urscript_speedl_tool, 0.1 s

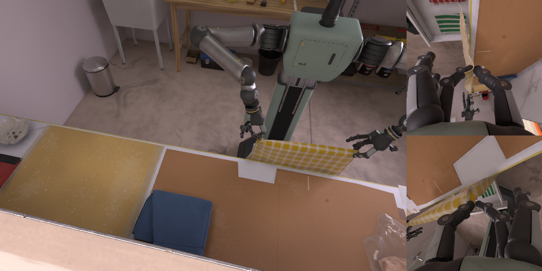R 264 949 724, 29 93 -24, -74 38 55, 0, tips 0 -8 146, 23 78 145, 0 9 148, -23 78 145. L 691 948 625, -53 85 -6, -22 -20 -96, 0, tips 0 7 145, 23 -78 145, 0 -9 148, -23 -77 145. Base. Camera 1979, 0 79 61, 100 -1 0

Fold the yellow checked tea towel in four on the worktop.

speedl(in_tool([0.000, 0.000, 0.000, 0.00, 0.00, 0.00]), a=5) # right
rq_move(255) # right
set_thumb([0.000, 0.000, 0.000]) # right
set_index([0.000, 0.000, 0.000]) # right
set_middle([0.000, 0.000, 0.000]) # right
set_ring([0.000, 0.000, 0.000]) # right
speedl(in_tool([0.000, 0.000, 0.000, 0.00, 0.00, 0.00]), a=5) # left
rq_move(255) # left
set_thumb([0.000, 0.000, 0.000]) # left
set_index([0.000, 0.000, 0.000]) # left
set_middle([0.000, 0.000, 0.000]) # left
set_ring([0.000, 0.000, 0.000]) # left
set_base([0.000, 0.000, 0.00])
